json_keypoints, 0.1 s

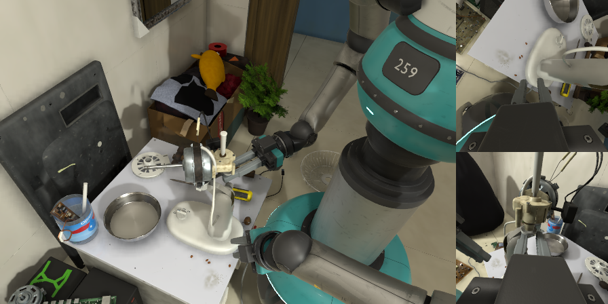R 218 -206 214, 98 11 -16, 11 -99 -1, 15. L 238 -75 106, 12 -56 -82, -13 -83 54, 20. Camera 431 223 752, -32 -64 -70, -92 40 6
{"right": {"points": [100.7, -218.9, 233.7, 216.5, -188.5, 214.0, 220.3, -223.4, 213.8]}, "left": {"points": [223.8, -8.0, 205.1, 235.6, -91.1, 117.2, 240.8, -58.2, 95.7]}}

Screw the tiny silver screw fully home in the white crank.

{"right": {"points": [99.5, -212.9, 224.4, 216.8, -185.4, 211.0, 219.8, -220.1, 210.8]}, "left": {"points": [223.9, -8.0, 205.1, 235.6, -91.2, 117.1, 240.8, -58.2, 95.6]}}
